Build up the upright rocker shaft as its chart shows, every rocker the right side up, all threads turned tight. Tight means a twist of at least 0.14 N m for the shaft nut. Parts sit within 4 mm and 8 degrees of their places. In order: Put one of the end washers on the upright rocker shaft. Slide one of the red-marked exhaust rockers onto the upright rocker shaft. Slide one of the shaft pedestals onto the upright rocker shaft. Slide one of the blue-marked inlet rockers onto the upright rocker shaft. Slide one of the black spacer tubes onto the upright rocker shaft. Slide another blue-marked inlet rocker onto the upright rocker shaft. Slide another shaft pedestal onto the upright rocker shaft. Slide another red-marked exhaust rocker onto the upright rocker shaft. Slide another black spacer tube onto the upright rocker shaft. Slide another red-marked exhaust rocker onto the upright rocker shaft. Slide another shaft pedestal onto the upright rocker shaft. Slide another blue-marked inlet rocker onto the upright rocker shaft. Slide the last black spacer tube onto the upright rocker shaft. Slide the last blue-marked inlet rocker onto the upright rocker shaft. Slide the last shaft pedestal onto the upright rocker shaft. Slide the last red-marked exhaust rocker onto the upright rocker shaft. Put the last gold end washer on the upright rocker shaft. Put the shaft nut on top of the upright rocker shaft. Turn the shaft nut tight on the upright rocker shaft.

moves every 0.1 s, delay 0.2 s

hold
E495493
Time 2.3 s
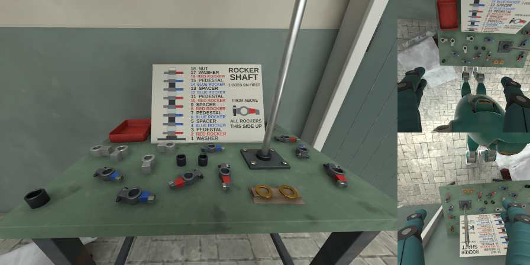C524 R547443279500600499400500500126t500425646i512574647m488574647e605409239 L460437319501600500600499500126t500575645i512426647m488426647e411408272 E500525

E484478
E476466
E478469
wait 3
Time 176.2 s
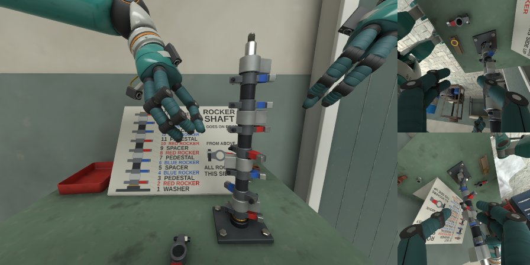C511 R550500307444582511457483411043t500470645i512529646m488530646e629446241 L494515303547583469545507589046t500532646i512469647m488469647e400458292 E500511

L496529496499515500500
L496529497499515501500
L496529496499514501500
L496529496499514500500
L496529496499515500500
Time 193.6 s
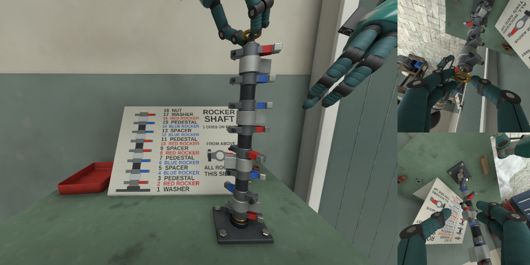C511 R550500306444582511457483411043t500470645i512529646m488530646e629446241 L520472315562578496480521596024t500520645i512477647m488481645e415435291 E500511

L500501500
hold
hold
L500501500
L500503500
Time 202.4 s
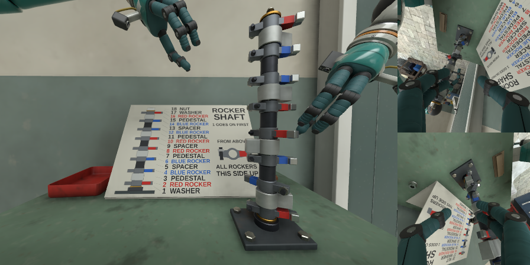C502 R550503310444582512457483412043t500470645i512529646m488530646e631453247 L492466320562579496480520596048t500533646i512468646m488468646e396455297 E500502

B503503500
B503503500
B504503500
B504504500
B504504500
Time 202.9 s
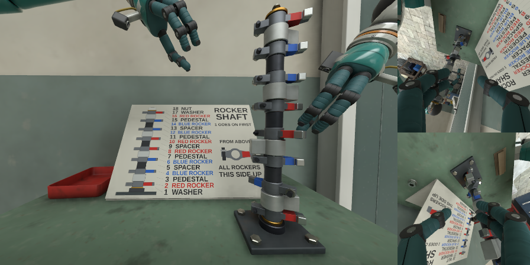C502 R550503310444582512457483412043t500470645i512529646m488530646e631453247 L492466320562579496480520596048t500533646i512468646m488468646e396455297 E500502

B504504500
B504503500
B503503500
B503503500
B503503500
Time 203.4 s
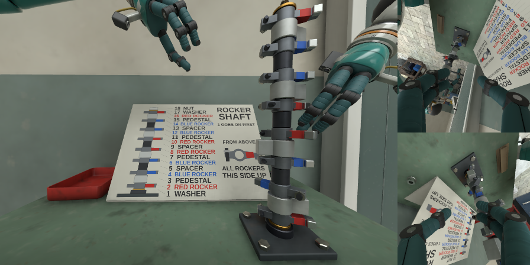C502 R550503310444582512457483412043t500470645i512529646m488530646e631453246 L492466320562579496480520596048t500533646i512468646m488468646e396455297 E500502

B503503500
Rm500499500 B503503500
B503503500
B503502500
B502502500
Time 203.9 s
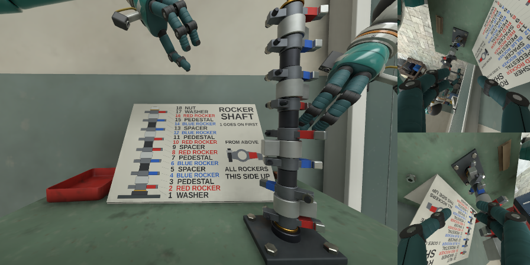C502 R550503310444582512457483412043t500470645i512529646m488530646e631453247 L492466320562579496480520596048t500533646i512468646m488468646e396455297 E500502

hold
B501501500
hold
hold
hold
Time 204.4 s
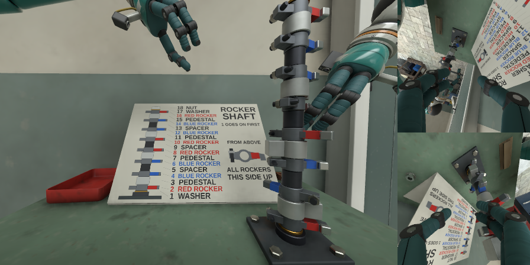C502 R550503310444582512457483412042t500470645i512529646m488529646e631453247 L492466320562579496480520596048t500533646i512468646m488468646e396455297 E500502

hold
E493498
E475494
E459491
E457490
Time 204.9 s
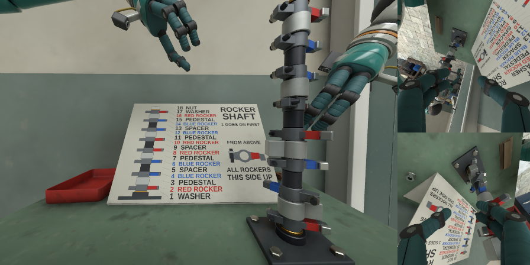C502 R548503311444582511458483411042t500470645i512529646m488529646e631453249 L490466320562579497479520596048t500533646i512468646m488468646e395455295 E499502

hold
hold
hold
hold
hold
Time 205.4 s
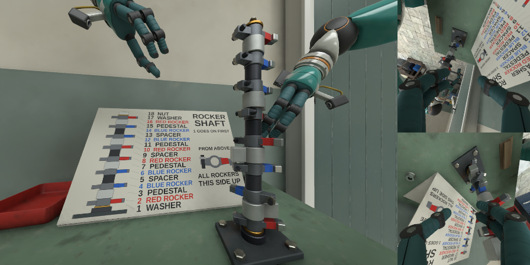C500 R534504318443582501473483405042t500470645i512529646m488529646e626454270 L475467318561579507464520591048t500533646i512468646m488468646e385456278 E490500

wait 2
R509499497501502499500t500497500i500503500m500503500
R520498493502503499500
R529497490502504499500
R535497488502505498500
R539498487502506497500
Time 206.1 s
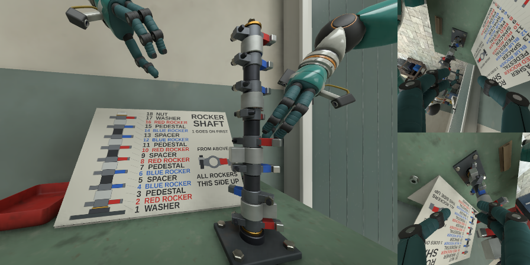C500 R540504317443582504470485406047t500467645i512532646m488531646e632465265 L475467318561579507463520591048t500533646i512468646m488468646e385456277 E490500

R542497486502506497500
R543497486502506497500e508539473
R543497486502507496500e505530473
R543497485502507496500e503527473
R543497485502506496500e501525475
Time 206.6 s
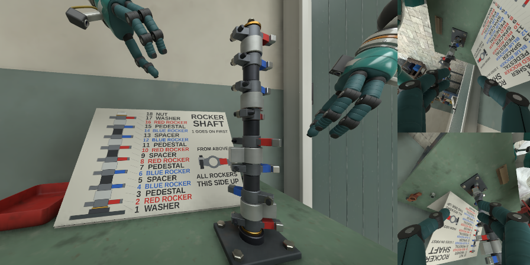C500 R562502309448584515459491409048t500467645i512532646m488532646e637489251 L475467318561579507463520591048t500533646i512468646m488468646e385456277 E490500

R543497485502505496500e500518475
R542496486501506496500e502505470
R538497487501506497500e503493464
R533497488501504497500e502488467
R526497491500503497500e502487472
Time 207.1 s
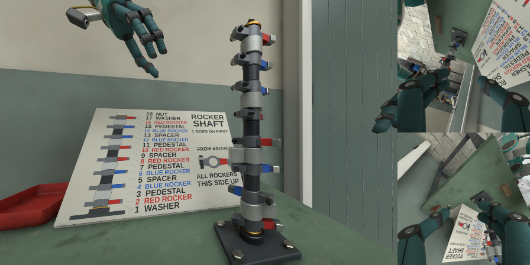C500 R585500302456587524447497415048t500467645i512532646m488532646e638497234 L475467318561579507463520591048t500533646i512468646m488468646e385456277 E490500

R519498494500503498500e501489479
R510499497e500494489
hold
hold
hold
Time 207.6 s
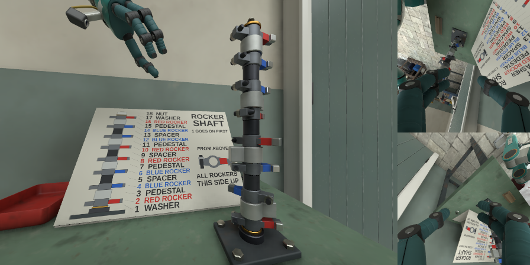C500 R596499298460588527443500418048t500467645i512532646m488532646e638492225 L475467318561579507463520591048t500533646i512468646m488468646e385456277 E490500

hold
R500495500e500502505 L500495500e501499501
R500488500501500500500e499502510 L500486499e503494502
R500480500e499497513 L500479499501500500500e504489503
R500475500e499490514 L500474499e505484502
